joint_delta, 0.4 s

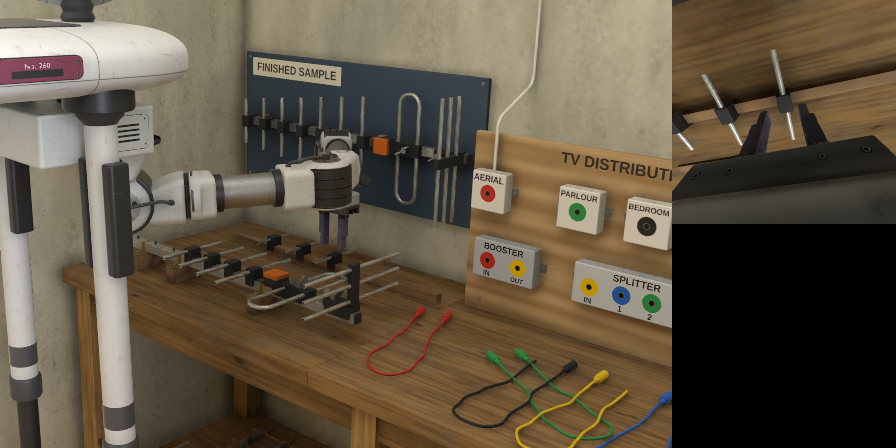R joints 36 92 -90 83 -88 91 -137, 822 55 74, -1 0 -100, 6 -100 0, 40. Torso joints 648. Base. Camera -581 -1287 665, 70 66 -27, 69 -72 3

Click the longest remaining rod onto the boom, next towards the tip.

R497496495493493493495500 B500500500
